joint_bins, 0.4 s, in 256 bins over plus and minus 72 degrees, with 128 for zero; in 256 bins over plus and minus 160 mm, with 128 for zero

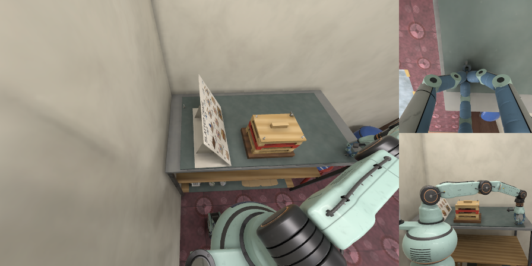R joints 63 80 28 4 70 -36, 317 -636 26, 0 0 -100, 89 -46 0, 7, tips 0 -6 144, 8 7 143, -16 9 146. Torso joints 319. Base. Camera 38 206 737, 54 -3 -84, -5 -100 0

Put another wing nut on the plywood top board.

128 120 138 128 126 125 0 128 128 128 128 128 128 128 128 128 128 128 128 128
